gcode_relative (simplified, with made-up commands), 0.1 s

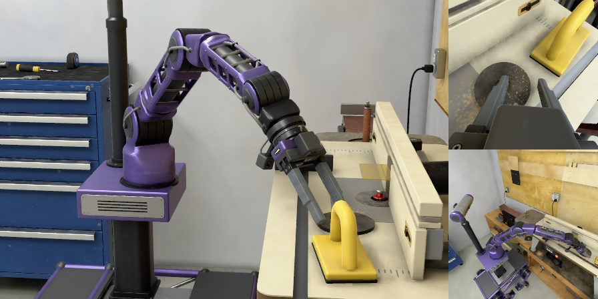R 471 -668 1050, 48 -53 -70, -74 -67 1, 46. Camera 423 -1796 1470, -11 96 -27, 99 11 0

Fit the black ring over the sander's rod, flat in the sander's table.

G91 G1 X0.1 Y1.1 Z-2.9
